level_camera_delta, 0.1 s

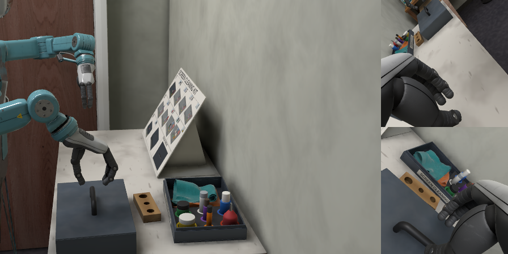R -220 537 1147, 1 100 0, 98 -1 22, 40, tips 15 19 124, 21 74 125, 4 74 125. L -356 529 1753, 0 100 0, -33 0 94, 20, tips 16 -29 124, 21 -64 125, 4 -64 125. Base. Camera 665, 1 33 95, 100 -3 0

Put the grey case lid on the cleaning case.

R496505498500500501501t500500500i500500500m500500500 L501500500500500500501t500500500i500500500m500500500
